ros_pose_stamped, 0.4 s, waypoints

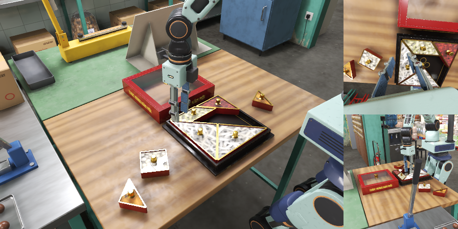R 394 342 116, 0 0 -100, 43 -90 0, 44. Camera -163 701 656, 66 -39 -64, -52 -85 -2
pose: {position: {x: 0.3939, y: 0.3421, z: 0.1162}, orientation: {x: -0.976, y: -0.218, z: 0.000, w: 0.001}}
gripper: {position: 0.0440}

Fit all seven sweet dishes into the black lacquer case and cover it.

pose: {position: {x: 0.3299, y: 0.4780, z: 0.0936}, orientation: {x: -0.978, y: -0.210, z: 0.000, w: -0.003}}
